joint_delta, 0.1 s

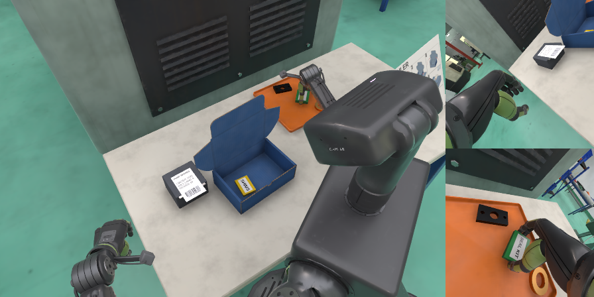R joints 11 39 34 71 3 -71 36, 370 -713 19, 1 -1 -100, 28 -96 1, 69, tips 15 5 124, 24 89 125, 7 89 125, -10 41 58, -21 40 53. L joints 51 61 -48 106 86 -55 -16, 498 218 183, 12 -13 -98, -63 75 -18, 32, tips 15 -23 124, 21 -70 125, 4 -70 125, -12 -71 122, -27 -73 109. Torso joints 443. Base. Camera 58 364 989, 37 -52 -77, -85 -52 -6

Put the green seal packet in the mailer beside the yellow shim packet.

R503511507545507447493485t501520499i499489500m500489499r499501498l500500500 L500500500500500500500501t500500500m500500500r500501500
